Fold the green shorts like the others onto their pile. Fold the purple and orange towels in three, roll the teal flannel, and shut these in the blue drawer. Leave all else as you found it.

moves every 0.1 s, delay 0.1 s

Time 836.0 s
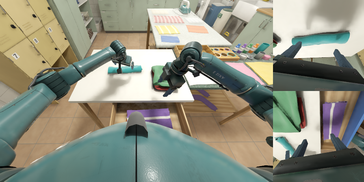C552 R533598337476597511516515402078e605566292 L477607396500584554403487521110e427563311 E500552

R497499504499508501500 L499507516503485493500
R497499504499507501500 L500507514503487494500
R497500503499506501500 L499505510503490495500
R498500502499504501500 L499503507502493496500
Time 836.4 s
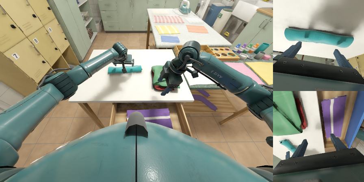C552 R532598339476596512504513401078e604566293 L477610403497582556400497499110e433564311 E500552

L500502504501496498500
hold
hold
hold
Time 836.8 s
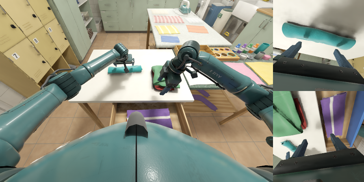C552 R531598339475596512501512401078e603566293 L477611405496581558400500493110e435564312 E500552

L499501502
L499503505501500500500
L500505507
L500507508502500500500
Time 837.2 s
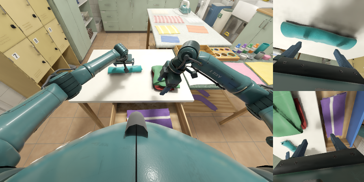C552 R531598339475596512501512401078e603566293 L476612406496581559400500493110e436564312 E500552

L500509508502499500500
L499510508502499500500e508496502
L500511506
L500511504501500501500
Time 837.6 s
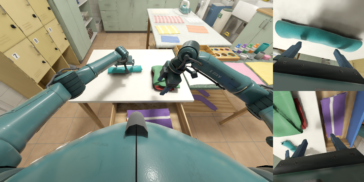C552 R531598339475596512501512401078e603566293 L476615409495579561400500492110e440563312 E500552

L500512501
L500511501501500500500
L500509501
L500507501
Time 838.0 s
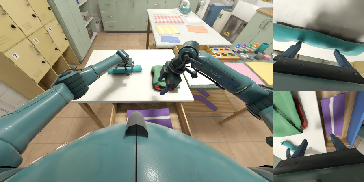C552 R531598339475596512501512401078e603566293 L476620410495579561400500492110e442564312 E500552

hold
L500502500
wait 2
L500501497499500500500
L501501493498500500500
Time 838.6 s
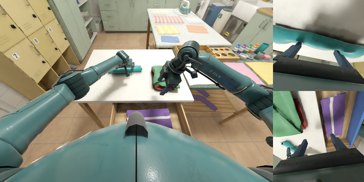C552 R531598339475596512501512401078e603566293 L476621410495579562400500492110e443564312 E500552

L501502489496500499500
L502502486495501499500
L502502483495501499500
L502502481494501500500
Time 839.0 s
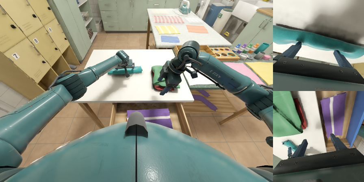C552 R531598339475596512501512401078e603566293 L477621406495581558400500492110e440565311 E500552

L502502480494501500500
L503502480494502499500
L503502480494502499500
L503502481493501499500
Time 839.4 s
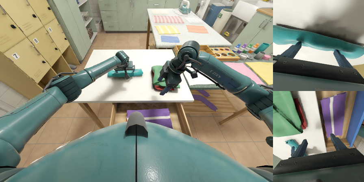C552 R531598339475596512501512401078e603566293 L478622398497585552400500494110e434567310 E500552

L503502481493501499500
L503502480494501499500
L502502480494501500500
L503501480493501500500
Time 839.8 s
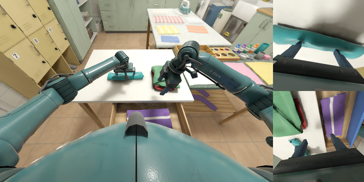C552 R531598339475596512501512401078e603566293 L479622391498589545400500496110e431568309 E500552

L503501480493501500500
L503501480494501499500
L502501482494501499500
L502501484495501500500
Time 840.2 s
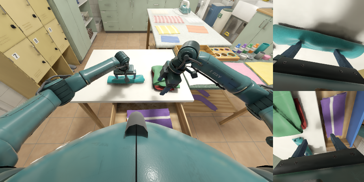C552 R531598339475596512501512401078e603566293 L480622382499593537400500498110e428569308 E500552

L502501487496501500500
L501501490497501500500
L500501495
hold
